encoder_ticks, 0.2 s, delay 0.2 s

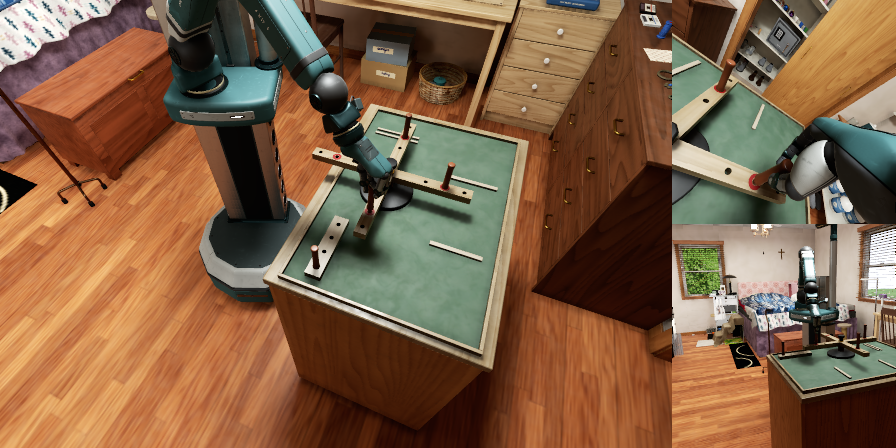R joints -49 30 102 12 -2, 442 469 157, 1 -1 -100, 63 78 0, 4, tips 15 33 124, 16 60 125, 7 44 63. Torso joints 650. Base. Camera 1004 405 767, -61 -2 -79, -2 100 -1
1485,2384,3203,2183,2029,4,15,33,124,16,60,125,7,44,63,650,0,0,2048

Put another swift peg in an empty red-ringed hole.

1485,2389,3207,2174,2029,0,19,56,115,20,39,116,7,44,63,650,0,0,2048
